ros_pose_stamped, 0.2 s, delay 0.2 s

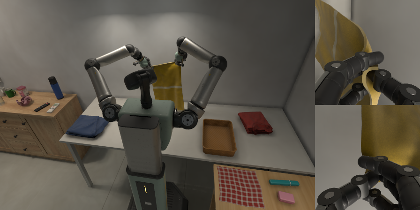R 630 -128 525, 63 16 -76, -31 95 -5, 0, tips 0 6 140, 23 -2 142, 0 15 152, -23 -11 141. L 639 122 460, 53 -33 -78, 84 7 54, 0, tips 0 6 145, 23 11 141, 0 -10 149, -23 7 143. Base. Camera -757 -271 1108, 79 20 -58, 20 -98 -7
right_pose: {position: {x: 0.6300, y: -0.1278, z: 0.5247}, orientation: {x: -0.155, y: 0.926, z: 0.030, w: 0.344}}
right_gripper: {position: 0.0000}
right_thumb: {thumb_x: 0.0000, thumb_y: 0.0056, thumb_z: 0.1395}
right_index: {index_x: 0.0230, index_y: -0.0024, index_z: 0.1416}
right_middle: {middle_x: 0.0000, middle_y: 0.0149, middle_z: 0.1516}
right_ring: {ring_x: -0.0230, ring_y: -0.0110, ring_z: 0.1406}
left_pose: {position: {x: 0.6393, y: 0.1218, z: 0.4603}, orientation: {x: 0.677, y: 0.657, z: 0.081, w: 0.322}}
left_gripper: {position: 0.0000}
left_thumb: {thumb_x: 0.0000, thumb_y: 0.0062, thumb_z: 0.1447}
left_index: {index_x: 0.0230, index_y: 0.0107, index_z: 0.1412}
left_middle: {middle_x: 0.0000, middle_y: -0.0099, middle_z: 0.1489}
left_ring: {ring_x: -0.0230, ring_y: 0.0074, ring_z: 0.1428}
base: {forward: 0.0000, left: 0.0000, turn_left: 0.000}

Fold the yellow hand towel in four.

right_pose: {position: {x: 0.6445, y: -0.1275, z: 0.5283}, orientation: {x: -0.060, y: 0.933, z: 0.003, w: 0.354}}
right_thumb: {thumb_x: 0.0000, thumb_y: 0.0165, thumb_z: 0.1326}
right_index: {index_x: 0.0230, index_y: -0.0020, index_z: 0.1416}
right_middle: {middle_x: 0.0000, middle_y: -0.0120, middle_z: 0.1395}
right_ring: {ring_x: -0.0230, ring_y: -0.0108, ring_z: 0.1409}
left_pose: {position: {x: 0.6459, y: 0.1335, z: 0.5127}, orientation: {x: 0.662, y: 0.661, z: 0.168, w: 0.312}}
left_thumb: {thumb_x: 0.0000, thumb_y: -0.0154, thumb_z: 0.1314}
left_index: {index_x: 0.0230, index_y: 0.0111, index_z: 0.1403}
left_middle: {middle_x: 0.0000, middle_y: 0.0110, middle_z: 0.1402}
left_ring: {ring_x: -0.0230, ring_y: 0.0117, ring_z: 0.1406}
base: {forward: 0.0001, left: 0.0002, turn_left: 0.000}
